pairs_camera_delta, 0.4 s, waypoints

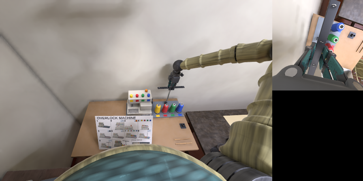R 324 -30 936, 0 69 72, 6 72 -69, 21. Base. Head -13 46. Camera 920, 0 -70 -72

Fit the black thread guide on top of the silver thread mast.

position x=+1 y=+0 z=-1 rotation rx=-0.5 ry=+0.0 rz=+0.0 grip=+23 | base forward=+0 left=+0 turn_left=+0.0
